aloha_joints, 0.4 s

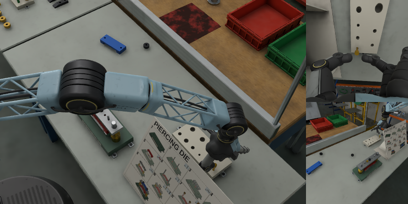R joints 29 67 10 54 -11 62 -31, 860 -384 937, -3 0 -100, 98 18 -3, 24, tips 0 -25 158, 30 125 157, 0 23 160, -30 125 157. Torso joints 607. Base. Camera 389 -820 2118, 26 54 -80, 90 -43 0
[0.514, 1.165, 0.168, 0.934, -0.193, 1.086, -0.537, 0.16, 0.000, -0.025, 0.158, 0.030, 0.125, 0.157, 0.000, 0.023, 0.160, -0.030, 0.125, 0.157, 0.607, 0.000, 0.000, 0.000]

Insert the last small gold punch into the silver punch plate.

[0.513, 1.170, 0.165, 0.935, -0.192, 1.079, -0.528, 0.16, 0.000, -0.024, 0.158, 0.030, 0.125, 0.157, 0.000, 0.022, 0.160, -0.030, 0.125, 0.157, 0.607, 0.000, 0.000, 0.000]
